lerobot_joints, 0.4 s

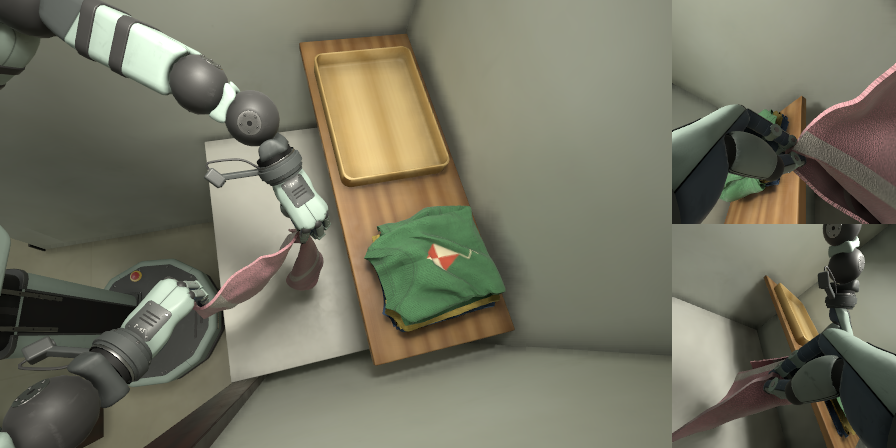R joints 163 14 10 126 -24 -3 -43, 451 -50 449, 15 22 -96, 57 77 27, 0, tips 12 30 105, 15 42 105, 2 40 106, -11 38 102. L joints 123 21 51 72 14 -30 -65, 638 31 448, 13 -20 -97, -53 81 -24, 0, tips 15 -31 105, 23 -41 105, 3 -39 105, -10 -38 102. Torso joints 844. Base. Camera 617 -123 965, 13 31 -94, 99 -11 10
{"right_j1.pos": 163.1, "right_j2.pos": 13.9, "right_j3.pos": 10.4, "right_j4.pos": 126.0, "right_j5.pos": -23.6, "right_j6.pos": -3.3, "right_j7.pos": -43.3, "right_grip.pos": 0, "right_thumb_x.pos": 11.7, "right_thumb_y.pos": 29.7, "right_thumb_z.pos": 105.3, "right_index_x.pos": 15.1, "right_index_y.pos": 41.8, "right_index_z.pos": 105.2, "right_middle_x.pos": 1.7, "right_middle_y.pos": 39.7, "right_middle_z.pos": 106.1, "right_ring_x.pos": -10.8, "right_ring_y.pos": 38.4, "right_ring_z.pos": 102.5, "left_j1.pos": 122.6, "left_j2.pos": 20.5, "left_j3.pos": 51.2, "left_j4.pos": 71.9, "left_j5.pos": 13.9, "left_j6.pos": -29.7, "left_j7.pos": -65.4, "left_grip.pos": 0, "left_thumb_x.pos": 15.4, "left_thumb_y.pos": -30.5, "left_thumb_z.pos": 104.9, "left_index_x.pos": 22.8, "left_index_y.pos": -41.4, "left_index_z.pos": 105.3, "left_middle_x.pos": 3.4, "left_middle_y.pos": -39.1, "left_middle_z.pos": 104.7, "left_ring_x.pos": -10.5, "left_ring_y.pos": -38.0, "left_ring_z.pos": 102.3, "t1.pos": 843.7, "forward.pos": 0.0, "left.pos": 0.0, "turn_left.pos": 0.0}

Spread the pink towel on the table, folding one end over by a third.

{"right_j1.pos": 163.1, "right_j2.pos": 13.9, "right_j3.pos": 10.4, "right_j4.pos": 126.1, "right_j5.pos": -23.6, "right_j6.pos": -3.3, "right_j7.pos": -43.2, "right_grip.pos": 0, "right_thumb_x.pos": 15.0, "right_thumb_y.pos": 53.1, "right_thumb_z.pos": 95.7, "right_index_x.pos": 16.5, "right_index_y.pos": 28.7, "right_index_z.pos": 99.7, "right_middle_x.pos": 3.7, "right_middle_y.pos": 32.0, "right_middle_z.pos": 101.8, "right_ring_x.pos": -10.8, "right_ring_y.pos": 38.9, "right_ring_z.pos": 102.4, "left_j1.pos": 122.7, "left_j2.pos": 20.5, "left_j3.pos": 51.2, "left_j4.pos": 71.9, "left_j5.pos": 13.9, "left_j6.pos": -29.8, "left_j7.pos": -65.4, "left_grip.pos": 0, "left_thumb_x.pos": 15.0, "left_thumb_y.pos": -51.3, "left_thumb_z.pos": 96.3, "left_index_x.pos": 15.8, "left_index_y.pos": -29.1, "left_index_z.pos": 99.8, "left_middle_x.pos": 4.0, "left_middle_y.pos": -34.8, "left_middle_z.pos": 102.4, "left_ring_x.pos": -10.5, "left_ring_y.pos": -37.9, "left_ring_z.pos": 102.3, "t1.pos": 843.8, "forward.pos": 0.1, "left.pos": 0.0, "turn_left.pos": 0.0}
